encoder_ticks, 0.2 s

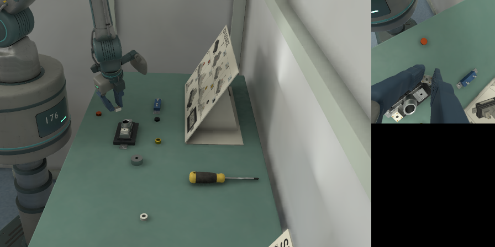R joints -11 32 142 62 22 -26, 324 140 895, -13 31 -94, 42 88 23, 20. Torso joints 246. Camera 1051 -894 1601, -35 77 -53, 90 43 3
1923,2408,3660,2749,2296,1756,20,246

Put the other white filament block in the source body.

1930,2404,3664,2842,2283,1768,12,246
